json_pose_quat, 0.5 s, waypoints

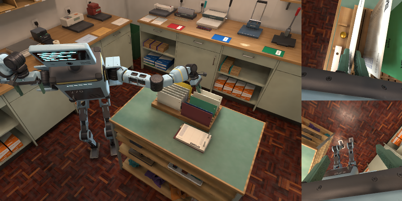R 382 -202 433, 0 0 -100, 0 -100 0, 110. L 194 903 134, 33 38 -87, 74 -67 -1, 13. Base. Camera 1314 334 1166, -72 11 -69, 15 99 0
{"right": {"position": [0.382, -0.202, 0.433], "rotation": [0.000, -1.000, 0.000, 0.001], "gripper": 0.110}, "left": {"position": [0.194, 0.903, 0.134], "rotation": [0.109, -0.883, -0.392, -0.235], "gripper": 0.013}, "base": [0.000, 0.000, 0.000]}

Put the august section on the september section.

{"right": {"position": [0.382, -0.202, 0.434]}, "left": {"position": [0.195, 0.903, 0.127], "rotation": [0.110, -0.881, -0.396, -0.235], "gripper": 0.000}}
